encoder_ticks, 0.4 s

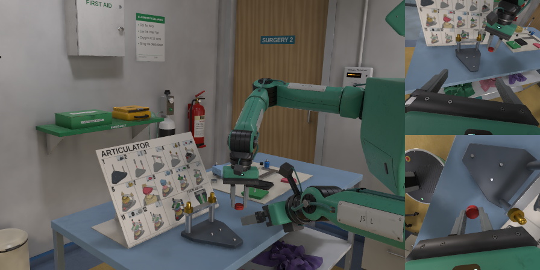R joints 94 24 -111 104 -91 71 163, 531 -57 83, 0 -1 -100, 99 10 0, 28. L joints 46 78 -69 135 59 -20 8, 466 194 156, 50 -71 -50, -82 -57 -1, 110. Torso joints 698. Base. Camera 537 1056 540, 10 -97 -21, -99 -11 3
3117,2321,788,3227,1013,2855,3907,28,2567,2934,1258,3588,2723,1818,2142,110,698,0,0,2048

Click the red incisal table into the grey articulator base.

3089,2175,807,3111,1027,2856,3902,0,2570,2934,1259,3589,2725,1816,2142,110,696,0,0,2048
